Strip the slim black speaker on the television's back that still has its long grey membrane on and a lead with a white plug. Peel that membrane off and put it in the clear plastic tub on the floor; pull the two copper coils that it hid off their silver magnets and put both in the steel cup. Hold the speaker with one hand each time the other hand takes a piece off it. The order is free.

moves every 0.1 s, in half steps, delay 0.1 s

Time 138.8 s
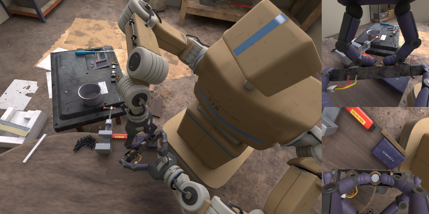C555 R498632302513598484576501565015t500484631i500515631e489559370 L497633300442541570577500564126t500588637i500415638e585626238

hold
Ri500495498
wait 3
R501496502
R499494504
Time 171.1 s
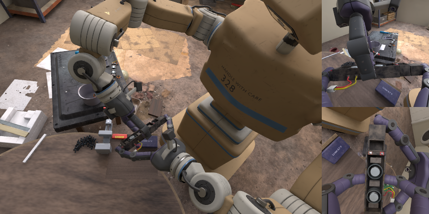C555 R497607298557573462548433444026t500478630i500520630e483553377 L497606301442541571577500564126t500588637i500415638e586599248

hold
Lt500484508i500528510
Lt500499500i500500501
Lt500502498i500498499
Lt500503497i500496498
Lt500511490i500489494
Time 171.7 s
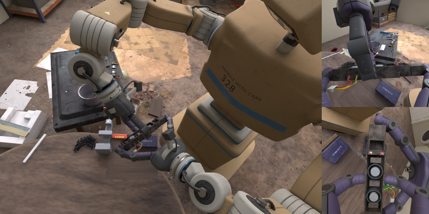C555 R497607298557573462548433444026t500478630i500520630e483553377 L497606300442541570577500564126t500590635i500412637e586599248

Lt500513489i500486492
Lt500509492i500488493
Lt500503498
Lt500502499i500498499
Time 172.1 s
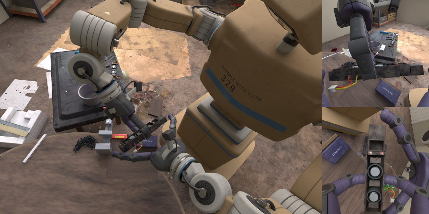C555 R497607298557573462548433444026t500477630i500520630e483553377 L497606300442541571577500564126t500600627i500400630e586599248

hold
hold
hold
L510492492
L524484477e518490475
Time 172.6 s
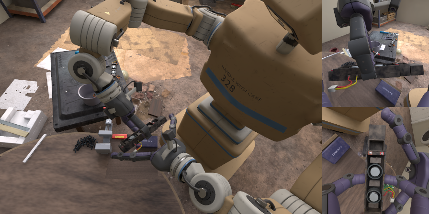C555 R497607298557573462548433444026t500477630i500520630e483553377 L497606300442541571577500564126t500602626i500397629e586599248

R504498501 L536474459e535478455
L547466447e546468443
R497498512502506500500 L550466446e547468447
R486500532506514499500 L543470457e537476464
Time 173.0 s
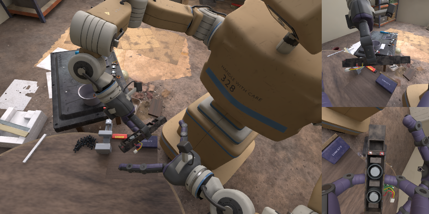C555 R497607298557573462548433444026t500477630i500520630e483553377 L505600291441541570577500564126t500602626i500398629e592595239

R471504555511524498500 L529478474
R457508576515534499500 L513490489
R450510591517542498500
R446512598519546498500
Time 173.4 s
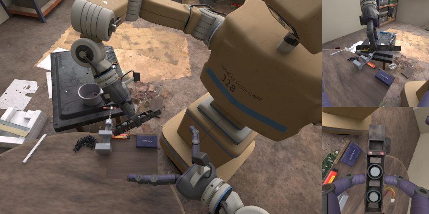C555 R490609311549576457534438429026t500477630i500520630e479556390 L509597285442541570577500564126t500602626i500398629e598592234

R448518599519544496500
R450524599517544496500e506508590
R452534598518542494500e509506582
R457538595516540492500e512514573
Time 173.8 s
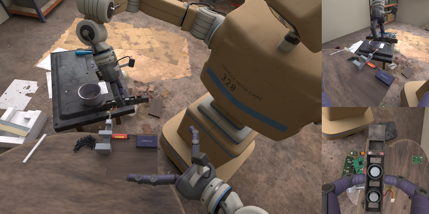C555 R478614332536580452506447415026t500477630i500520630e478559412 L509597286442541571577500564126t500602626i500398629e598591234

R457546595516540492500e513524567 L502498499
R458544593514538493500
R460548593514538491500
R460548593514540491500
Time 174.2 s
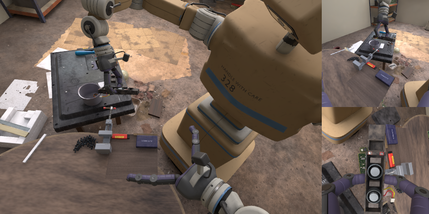C555 R468625353528583452477457413026t500477630i500520630e482564428 L509597286442541571577500564126t500602626i500398629e598592234

R460548593514540491500t500519489i500471482
R458544593514540493500
R456544592516542493500
R456542590514540493500
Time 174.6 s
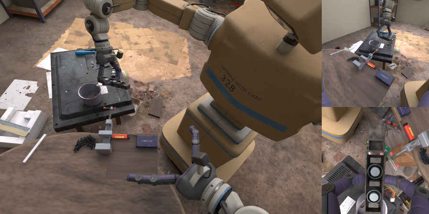C555 R459636373519586453448468421026t500477630i500520631e488569439 L509597286442541571577500564126t500602626i500398629e598592234

R456542592514542493500
R454542592515542495500
R452540589517544496500
R449538587520546494500
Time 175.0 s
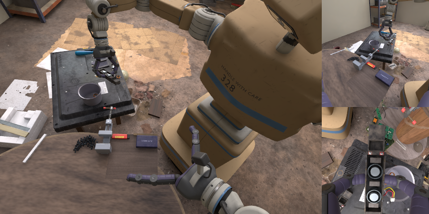C555 R449646394510590457424479438026t500478630i500520631e491571444 L509597286442541571577500564126t500602626i500398629e598592234

R448536580522548493500e479498475
R450534574525546491500
R449532570526546494500
R450536562526544494500
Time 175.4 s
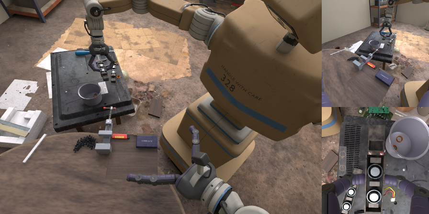C555 R438655412504595470406493466026t500478630i500520631e488572439 L509597285442541570577500564126t500602626i500398629e598592234

R460542548522536495500
R475548527515520499500
R489552512508508500500
R498550501
